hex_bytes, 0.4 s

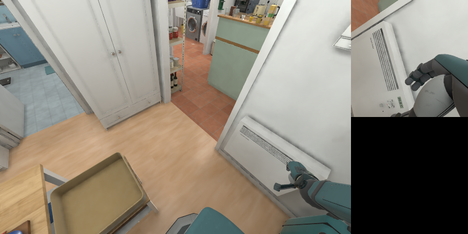R 514 614 183, 36 93 -4, 39 -11 92, 56, tips 15 11 124, 21 83 126, 4 82 126. Base. Head 46 49. Camera 1650, 0 75 66, 100 0 0

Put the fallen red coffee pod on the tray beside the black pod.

8097FE7FF7FE7FC7F9683800800800800800800800800800BC0851A40800800
